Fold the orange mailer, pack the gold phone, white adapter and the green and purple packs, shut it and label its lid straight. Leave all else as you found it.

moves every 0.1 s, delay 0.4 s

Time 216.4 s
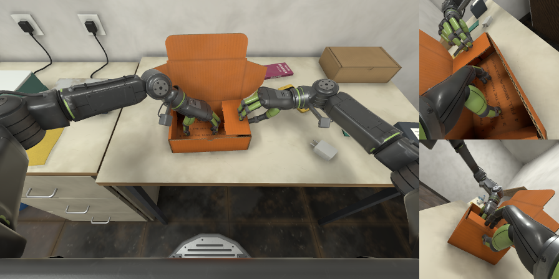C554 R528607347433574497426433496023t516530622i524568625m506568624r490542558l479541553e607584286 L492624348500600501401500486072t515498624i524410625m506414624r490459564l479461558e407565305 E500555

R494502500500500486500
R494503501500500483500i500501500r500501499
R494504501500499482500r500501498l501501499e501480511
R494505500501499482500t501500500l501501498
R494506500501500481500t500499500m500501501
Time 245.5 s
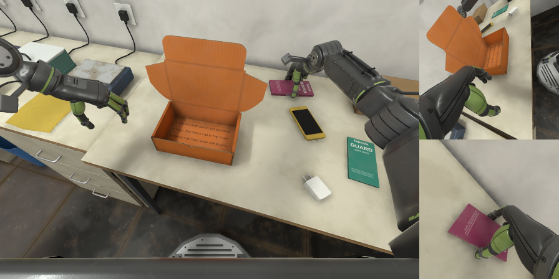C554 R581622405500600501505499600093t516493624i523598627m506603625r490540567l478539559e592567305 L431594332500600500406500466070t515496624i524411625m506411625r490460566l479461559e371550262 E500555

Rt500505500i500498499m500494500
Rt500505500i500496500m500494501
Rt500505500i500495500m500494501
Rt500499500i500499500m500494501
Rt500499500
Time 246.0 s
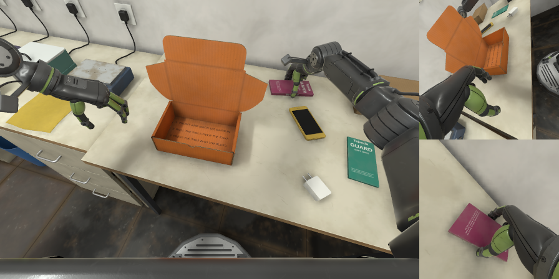C554 R581623406500600501505499600087t515497624i523599626m506600625r490540566l478539559e592567305 L431594332500600500406501466070t515496624i524411625m506411625r490460566l479461559e371550263 E500555

hold
Rm500494500
Rt500505501i500497501m500497501
Rt500511501i500494501m500495501r500501498l501501498
Rt500517501i500491501m500492501r500500497
R501502497t500515501l501501497
Rt501513500m500491500r500500497
Ri499491501r500500497l500500498
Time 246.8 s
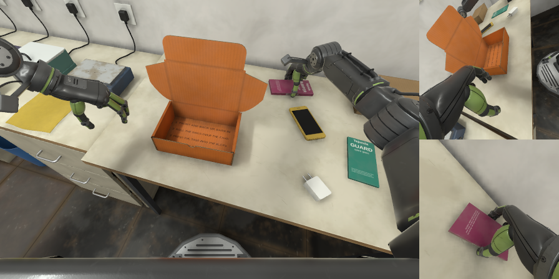C554 R581623406500600502505498600083t515499624i523597625m506598625r490540566l478539559e592567305 L431594332500600500406500466070t515496624i524411625m506411625r490460566l479461559e371550262 E500555

Rl500500498
Rr500500497l500500498
R501498497
R501493497r500501497l500501498
R501477498
R500457500
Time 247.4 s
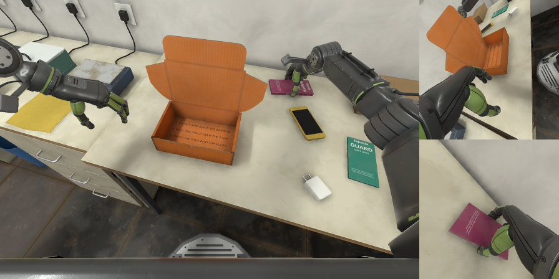C554 R581623406500600502505498600079t515502625i524596625m507597625r490540561l479540555e592567305 L431594332500600500406500466070t515496624i524411625m506411625r490460566l479461559e371550262 E500555

R499448497t501514501i500493501m500494500r500501498l500501498
R498450493
R495461484500501500500
R491475471r500502499e526491485
R488488459499502500500
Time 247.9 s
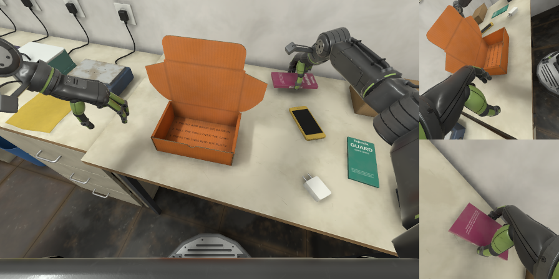C554 R581611405500600501505499600079t515501624i524595626m507596625r490541558l478541552e594563305 L431594332500600500406500466070t515496624i524411625m506411625r490460566l479461559e371550262 E500555

R486495451499502501500
R484499448499502501500
R483500447499502500500
R483500448499502500500
R483499448500502500500e518499478
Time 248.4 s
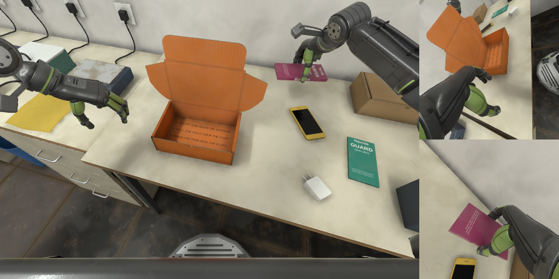C554 R576596391501600501507499600079t515501625i524595626m507596625r490543556l478542551e606557298 L431594332500600500406500466070t515496624i524411625m506411625r490460566l479461559e371550262 E500555

R483499448499502501500e515496481
R483499448499502501500
R483500447499502500500
R483499448499502500500
R480499452499502500500
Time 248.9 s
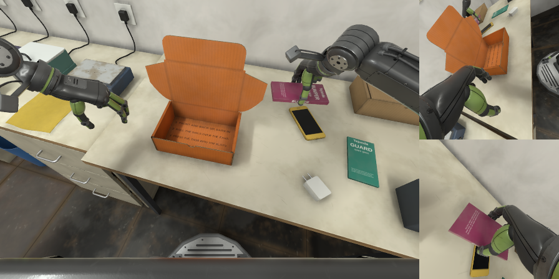C554 R567596361500600501511499599079t515501625i524595626m507596625r490543556l478542551e620557283 L431594333500600500406500466070t515496624i524411625m506411625r490460566l479461559e371550263 E500555

R476499459499502500500
R470499468499502500500
R464499479499502500500e480503529
R457500490e469504539
R452500499500501500500e459505544
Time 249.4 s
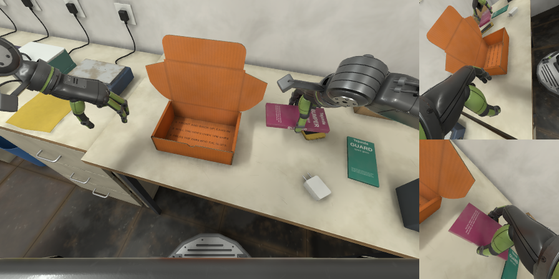C554 R558596337500600501515499599079t515501625i524595626m507596625r490543556l478542551e624557278 L431594333500600500406500466070t515496624i524411625m506411625r490460566l479461559e371550263 E500555

R448500505500501500500e453498545
R447498508500502500500e452483542
R447498509e449471537
R448498510500501500500e450474530
R449498510500501500500e448477524 Le500499501
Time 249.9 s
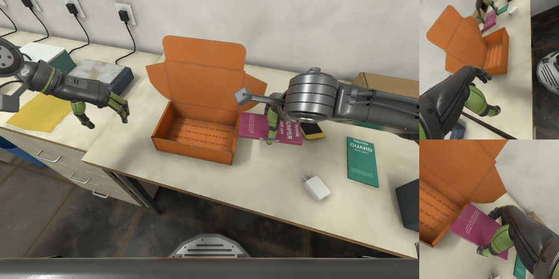C554 R534596330500600500518500598079t515501625i524595626m507596625r490543556l478542551e606559298 L431594333500600500406500466070t515496624i524411625m506411625r490460566l479461559e371550263 E500555

R448498509501502501500e446486520
R449499509e446494514
R449499509500501501500
R462500506500501500500
R483498502
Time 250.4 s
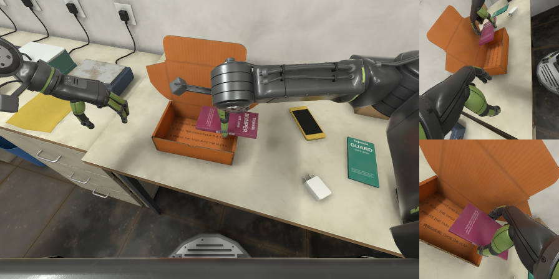C554 R509596335501600499520501598079t515501625i524595626m507596625r490543556l478542551e584548311 L431595333500600500406500466070t515496624i524411625m506411625r490460566l479461559e372550263 E500555

hold
hold
hold
hold
R502515501
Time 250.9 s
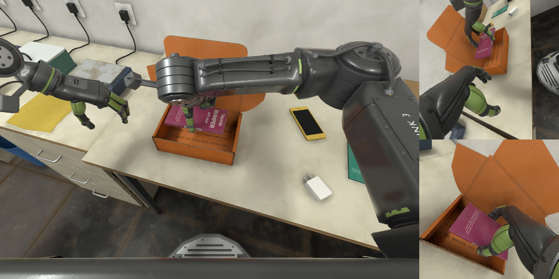C554 R490596338501600499522501597079t515501625i524595626m507596625r490543556l478542551e562547316 L431595332500600500406501466070t515496624i524411625m506411625r490460566l479461559e372550263 E500555

R504531503
R505536503
R503532502e501516499
R502529500e498514499
R501526499501500500500e498513499
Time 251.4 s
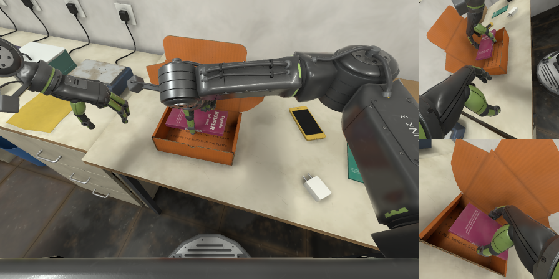C554 R490601339501600499522501598079t515501625i524595626m507596625r490543556l478542551e562549316 L431595333500600500406501466070t515496624i524411625m506411625r490460566l479461559e372550263 E500555

R501521499e498511499
R501514499
R501507499
hold
hold
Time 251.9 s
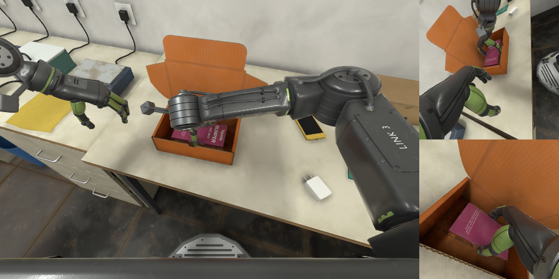C554 R491618340500600499522501597079t515501625i524595626m507596625r490543556l478542551e562558315 L431594332500600500406501466070t515496624i524411625m506411625r490460566l479461559e372550263 E500555

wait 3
R502498500
hold
R501498499
hold
hold
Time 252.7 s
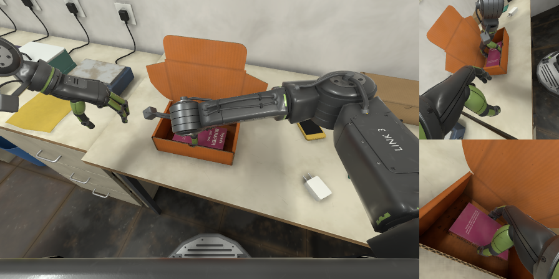C554 R491620340500600499522501597079t515501625i524595626m507596625r490543556l478542551e562560315 L431594333500600500406501466070t515496624i524411625m506411625r490460566l479461559e372550263 E500555

R501500499
R501502499
R501504499
R501504499t501514501i499492501
R501504499
R501504499
R501504499
